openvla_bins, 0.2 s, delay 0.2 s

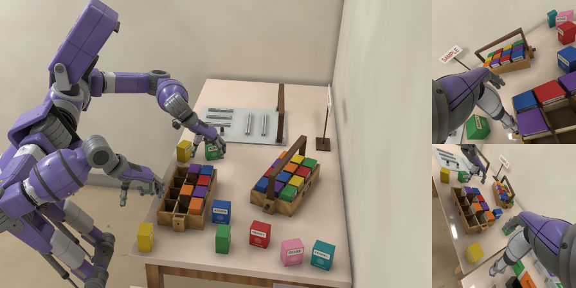R -215 154 1346, 0 85 53, 91 -22 36, 92, tips 16 -6 124, 24 100 125, 7 101 126, -10 40 66. L -31 38 1718, 1 85 52, -100 1 0, 92, tips 15 7 125, 24 -100 126, 6 -100 126, -10 -40 66. Base. Camera 1064, 0 -85 -53

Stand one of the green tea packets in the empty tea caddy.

128 128 128 128 128 128 245 128 128 128 128 128 128 128 128 128 128 128 128 132 109 161 129 114 119 244 128 128 128 128 128 128 128 128 128 128 128 128 128 128 128
